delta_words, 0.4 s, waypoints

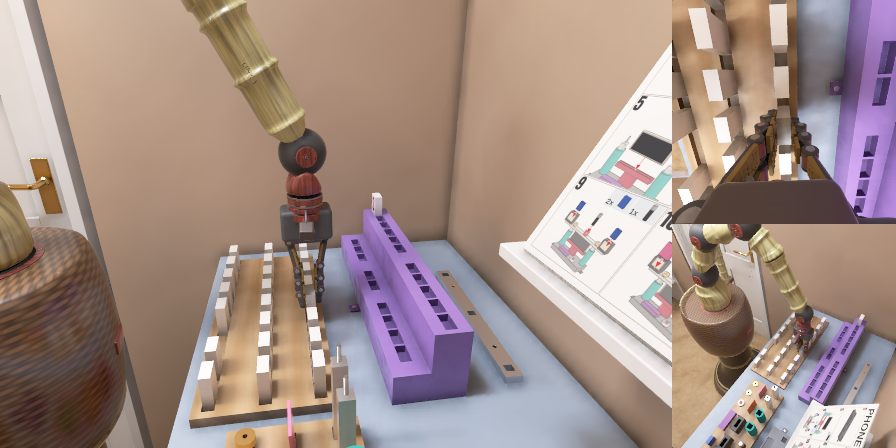R -60 428 696, 0 100 0, 99 0 13, 17. Base. Camera 1303, -1 38 93, 100 2 0

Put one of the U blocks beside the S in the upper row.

R right 14 up 71 away 22 tipaway 0 close 5
